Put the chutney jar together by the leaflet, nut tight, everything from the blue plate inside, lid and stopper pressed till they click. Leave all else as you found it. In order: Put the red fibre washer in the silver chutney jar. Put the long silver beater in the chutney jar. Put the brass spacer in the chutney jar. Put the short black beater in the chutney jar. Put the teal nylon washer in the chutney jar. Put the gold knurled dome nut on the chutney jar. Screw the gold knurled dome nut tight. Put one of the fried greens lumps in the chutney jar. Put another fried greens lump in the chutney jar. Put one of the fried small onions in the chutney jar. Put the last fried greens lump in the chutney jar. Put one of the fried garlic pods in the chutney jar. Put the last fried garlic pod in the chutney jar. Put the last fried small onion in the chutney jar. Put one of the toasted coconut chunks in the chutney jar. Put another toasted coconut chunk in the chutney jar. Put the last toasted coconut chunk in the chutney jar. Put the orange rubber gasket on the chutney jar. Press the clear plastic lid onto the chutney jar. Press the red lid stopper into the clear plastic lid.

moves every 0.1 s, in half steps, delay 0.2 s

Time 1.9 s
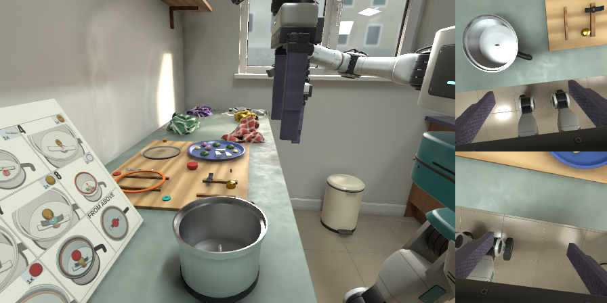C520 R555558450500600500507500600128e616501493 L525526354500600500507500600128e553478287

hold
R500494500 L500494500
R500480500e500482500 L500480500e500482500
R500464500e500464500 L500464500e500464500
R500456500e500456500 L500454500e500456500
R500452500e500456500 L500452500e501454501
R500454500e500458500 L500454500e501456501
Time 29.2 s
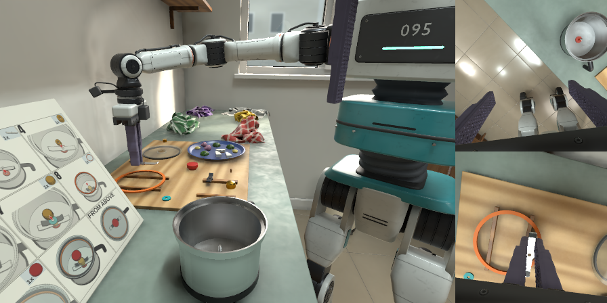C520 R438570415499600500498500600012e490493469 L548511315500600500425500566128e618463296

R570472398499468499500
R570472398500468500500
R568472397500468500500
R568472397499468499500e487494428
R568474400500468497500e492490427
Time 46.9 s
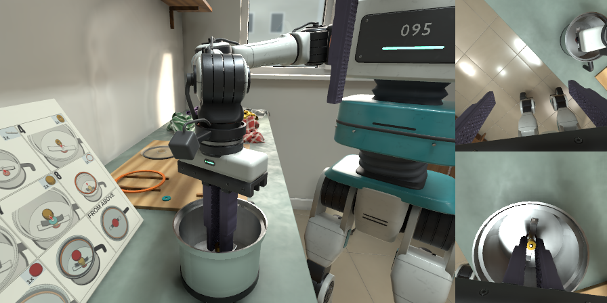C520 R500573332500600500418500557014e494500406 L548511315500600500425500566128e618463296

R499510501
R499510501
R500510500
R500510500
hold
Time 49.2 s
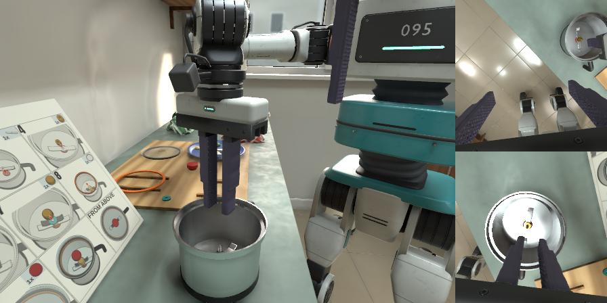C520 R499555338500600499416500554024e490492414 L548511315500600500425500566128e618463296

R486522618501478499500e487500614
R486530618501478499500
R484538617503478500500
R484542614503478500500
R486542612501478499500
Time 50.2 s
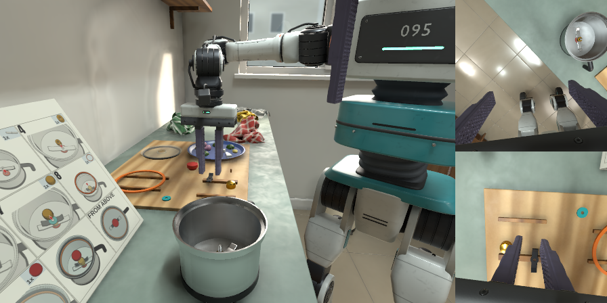C520 R490569400500600499401501516031e493493475 L548511315500600500425500566128e618463296

R497508521
R499504507500500500500
hold
hold
R499506499
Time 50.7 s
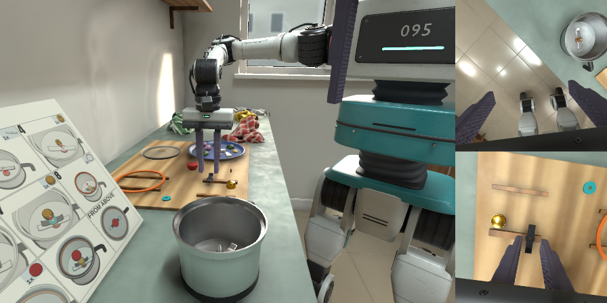C520 R489573411500600500400500509031e499491484 L548511315500600500425500566128e618463296

R500514497
R501522499
R501524499501498501500
R500520500
R500512500500500500500
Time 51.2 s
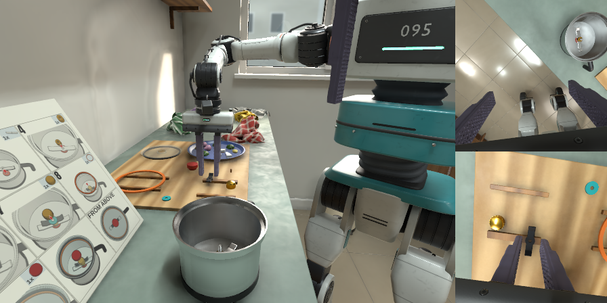C520 R489576411500600500400500509031e498491484 L548511315500600500425500566128e618463296

R500506500
hold
R500500500500500500482
hold
hold
hold
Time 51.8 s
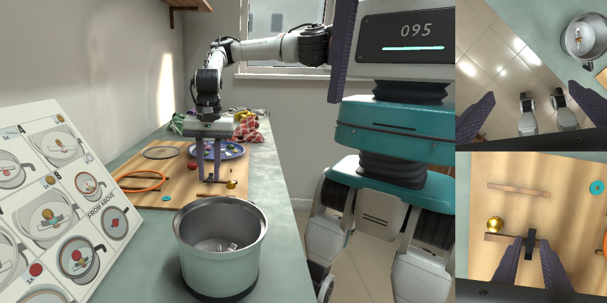C520 R489579411500600500400500509031e498492483 L548511315500600500425500566128e618463296

hold
hold
R500500500500500500495
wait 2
R500492500
R500482497
R502468486500502500500
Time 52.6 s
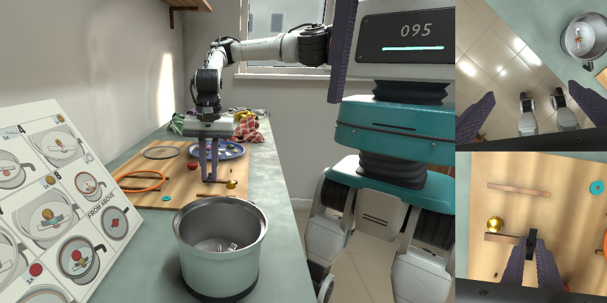C520 R489579411500600500400500509017e498492483 L548511315500600500425500566128e618463296

R505456469500506500500
R506452440500512500500
R511456415501518499500e459506421
R515460396501520499500e455504398
R514460388500522500500
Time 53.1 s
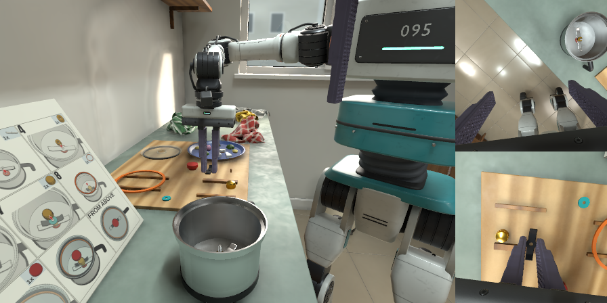C520 R490568401500600500401500516017e495492478 L548511315500600500425500566128e618463296

R514460385499522501500
R514460385499522501500
R516466383499522501500
R515472381499522501500
R515480381497522500500
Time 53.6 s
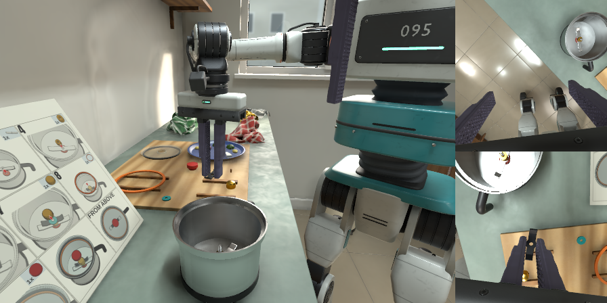C520 R495557370500600501407500536017e485493447 L548511315500600500425500566128e618463296

R514488382497522500500e520488387
R513498392499520501500
R511510409499516501500
R506530440499510501500
R500544467496506502500
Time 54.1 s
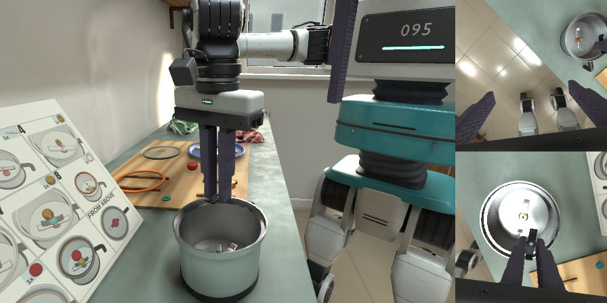C520 R499554338501600501416500554017e489491415 L548511315500600500425500566128e618463296

R498554487
R500554497
R500542500
R500526500
hold
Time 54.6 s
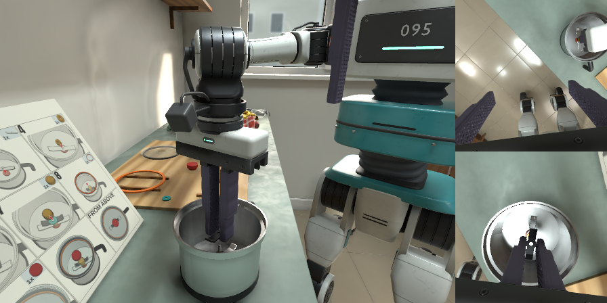C520 R500566332500600500418500558017e493497407 L548511315500600500425500566128e618463296

hold
R499500501
hold
hold
R500504500503500500500
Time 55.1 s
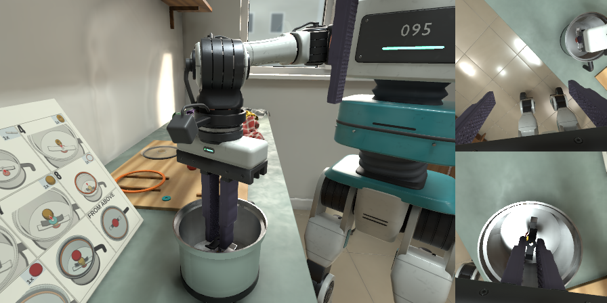C520 R499569332500600500418500557017e493498407 L548511315500600500425500566128e618463296

R500506500
R500508500
R499506501
R499506501
R500506500
